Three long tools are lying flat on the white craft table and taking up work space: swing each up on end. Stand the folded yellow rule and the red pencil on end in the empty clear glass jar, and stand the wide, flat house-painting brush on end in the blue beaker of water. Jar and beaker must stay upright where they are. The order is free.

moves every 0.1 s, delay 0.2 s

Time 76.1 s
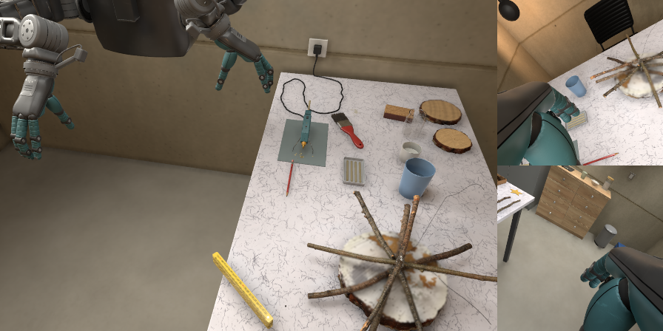C543 R391632411507600495471497404096t515488623i521606624m504606625r487607622e318599487 L498618445497600497400497500096t515512623i521394624m504394625r487393622e529551516

hold
B500498495
B500494483
B500488466
B500482449
B501477437
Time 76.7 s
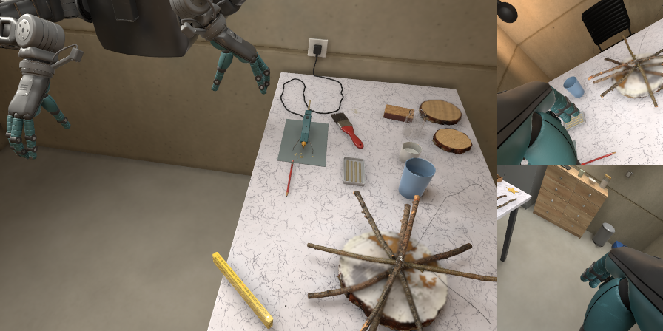C543 R383632413507600494467497406096t515488623i521606624m504606625r487607622e313599492 L491617442497600497400497505096t515512623i521394624m504394625r487393622e525551512

B503474429
B504474426
B504475428
B505478436
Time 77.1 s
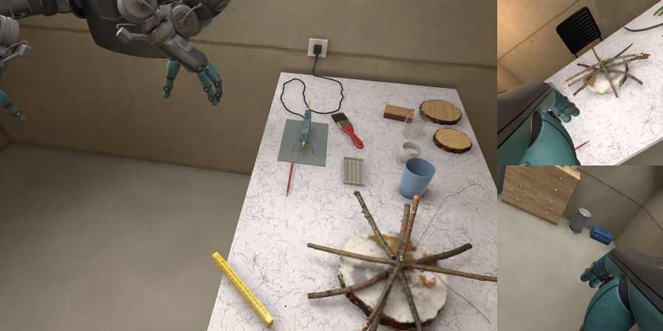C543 R351631421506600493452497412096t515488623i521606624m504606625r487607622e298599507 L462618432497600497402497521096t515512623i521394624m504394625r487393622e510551498

B505482447
B504488463
B502494480
hold
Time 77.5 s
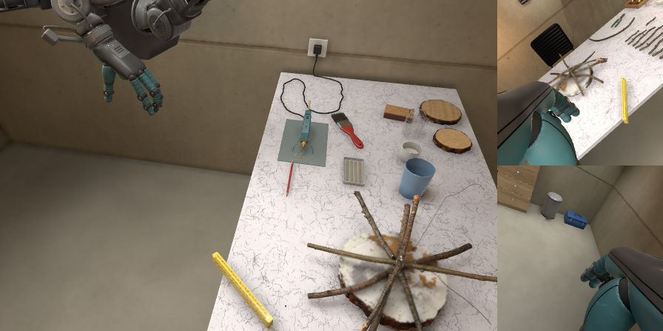C543 R319631434505600492438497422096t515488623i521606624m504606625r487607622e281599529 L431618426496600498407497537096t515512623i521394624m504394625r487393622e488551482

hold
hold
hold
hold
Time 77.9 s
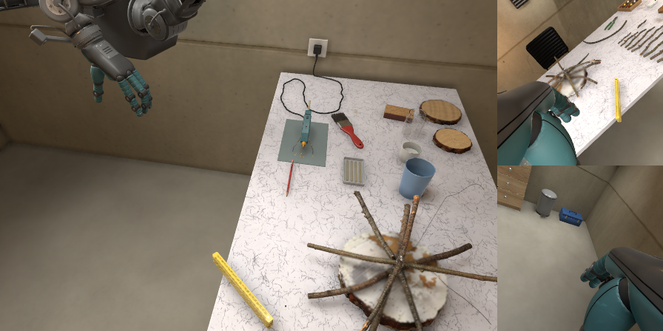C543 R316632435505600492436497423096t515488623i521606624m504606625r487607622e278599534 L428618425496600498408497539096t515512623i521394624m504394625r487393622e484551479

hold
L505506496500503499500t500498501i500502501m500502500r500502500
L511513491500507498500t500489501i500512501m500512500r500512500
L518520486499512497500m500512500r500512500
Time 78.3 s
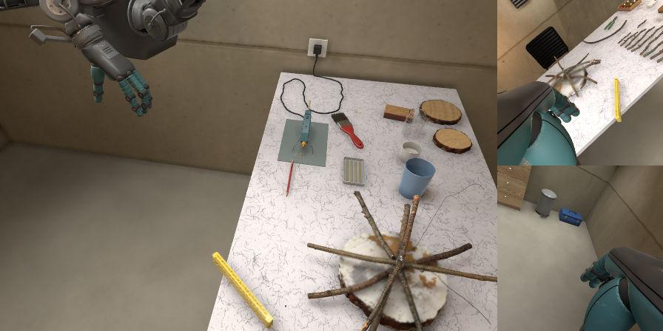C543 R316632435504600492436497423096t515488623i521606624m504606625r487607622e278599534 L427618425496600498408497539096t515512623i521394624m504394625r487393622e484551479

L522523483499516496500t500487500i500511500m500512500r500512500
L523526482499519496500t500488500i500511500m500512500r500512500
L523527482499520496500t500487500i500512500m500512500r500512500
L523526483498520495500t500486500i500511500m500512500r500512500
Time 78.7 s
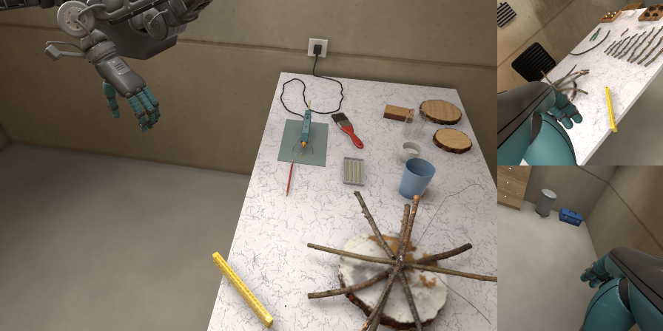C543 R316631435505600492436497423096t515488623i521606624m504606625r487607622e278599534 L436627418501600498418502558070t515495624i521411626m504411625r488410622e491558479

L522525483498520495500t500488500i500511500m500512500r500511500
L521524484498520495500t500490499i500505499m500503499r500505500e512504514
L520523485499521495500t500499500i500504500m500504500r500504500
L520522485499521495500t500496499i500505499
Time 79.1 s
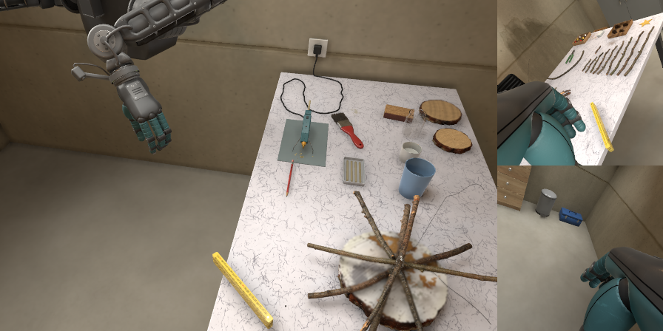C543 R316631436505600492436497423096t515488623i521606624m504606625r487607622e278599534 L444636412506600495435507576042t515481624i521424626m504424625r488424622e497563482

L520522485498520495500t501482496i500513498m500508499
L520521485498520496500t500495500i500503500m500501500
L520521486498520496500t500506501i500495501
L519521486499520496500
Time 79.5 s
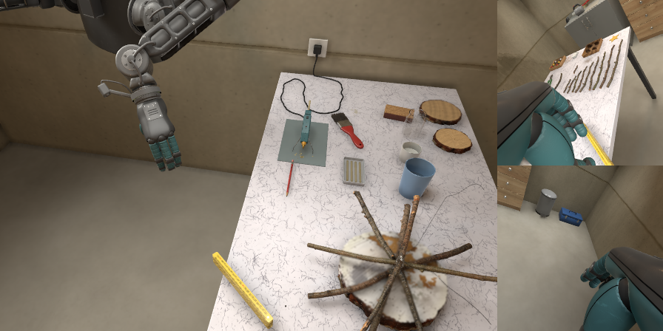C543 R316631435505600492436497423096t515488623i521606624m504606625r487607622e278599534 L452645406511599491460512591023t516469622i521434624m504429625r488426622e501564487

L519521486499520495500
L519521486498520495500i500499500
L519521486498520495500
L519521486499520496500
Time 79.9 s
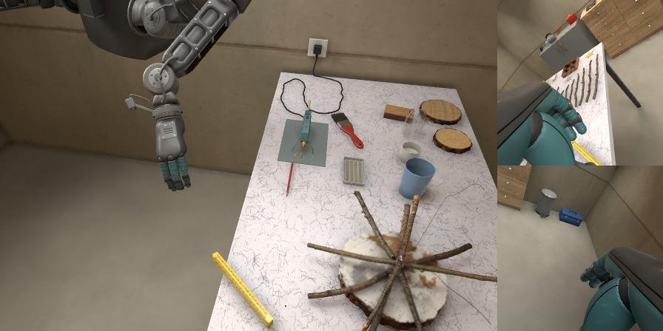C543 R316631435505600492436497423096t515488623i521606624m504606625r487607622e278599534 L461655399515598486491516598038t515479624i521427625m504427625r488426622e502564490

L519521486499520496500e502505496
L519521485498520496500e503508495
L520522485498520495500
L520522485498520495500
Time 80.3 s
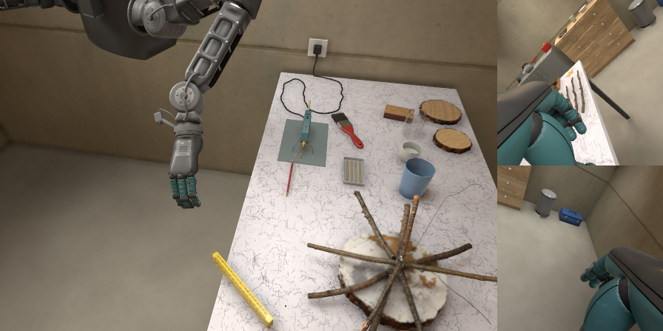C543 R316631435504600492436497423096t515488623i521606624m504606625r487607622e278599534 L469663393516597480520517596038t515479624i521427625m504427625r488426622e503566489

L521522485499520495500
L521523484499520496500
L522524483499520496500
L522526483498520496500
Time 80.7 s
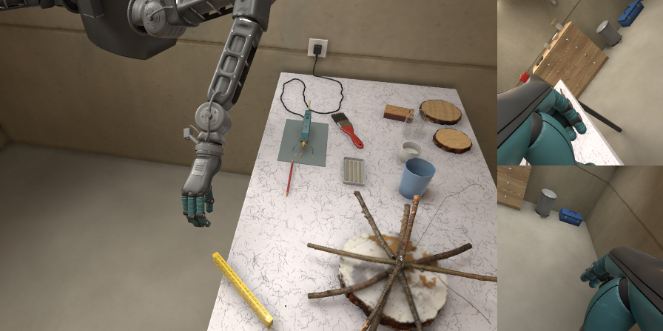C543 R316632436505600492436497423096t515488623i521606624m504606625r487607622e278599534 L476671387516595474544516588038t515479624i521427625m504427625r488426622e505571486

L522528483498520495500
L520533484498520495500
L518538485499519495500
L513541487499515496500
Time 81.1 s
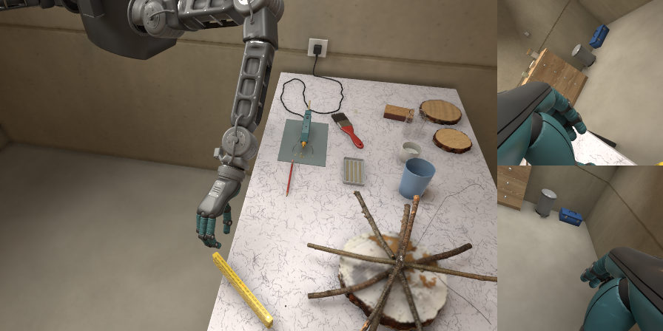C543 R316631435505600492436497423096t515488623i521606624m504606625r487607622e278599534 L486684380514594467571514570038t515479624i521427625m504427625r488426622e507585480

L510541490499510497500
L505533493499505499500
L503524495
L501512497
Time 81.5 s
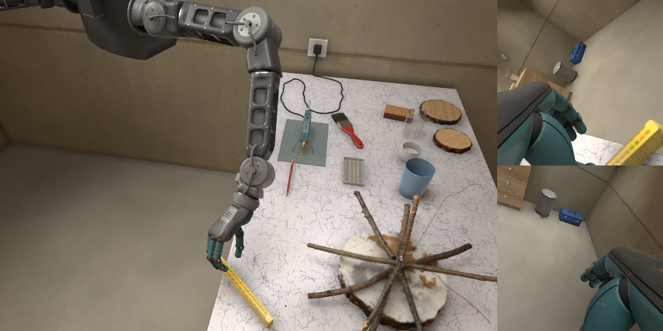C543 R316631435504600492436497423096t515488623i521606624m504606625r487607622e278599534 L490698376512593465581511557038t515479624i521427625m504427625r488426622e506597474

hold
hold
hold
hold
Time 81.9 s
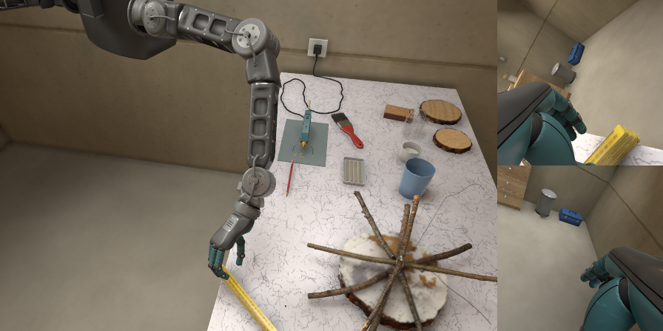C543 R316631435504600492436497423096t515488623i521606624m504606625r487607622e278599534 L490703375512593464581512557038t515479624i521427625m504427625r488426622e505603472

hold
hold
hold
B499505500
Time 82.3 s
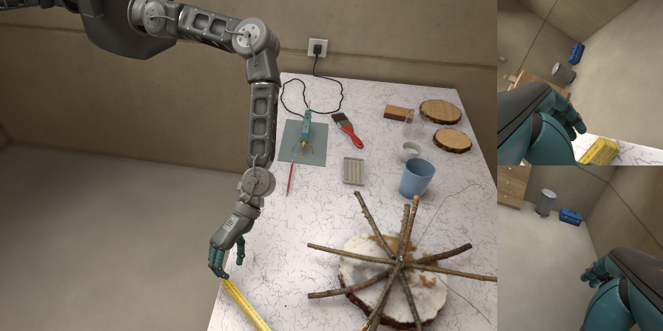C543 R316631435504600492436497423096t515488623i521606624m504606625r487607622e278599534 L490703375512593464581512557038t515479624i521427625m504427625r488426622e505603472

B494516500
B487530499
B482540499
B483541499
B487532499
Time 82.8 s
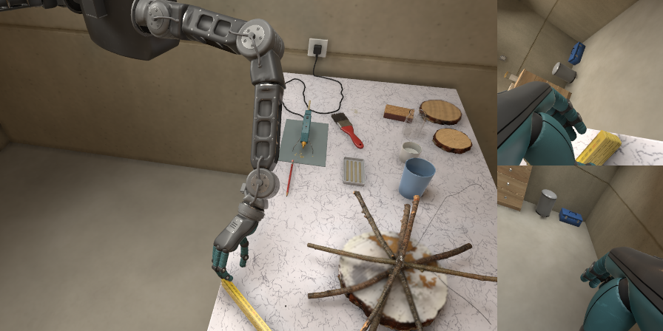C543 R320631434504600492436497423096t515488623i521606624m504606625r487607622e284599533 L494703373512593464581512557038t515479624i521427625m504427625r488426622e511603471

B493516499
hold
hold
L498501500
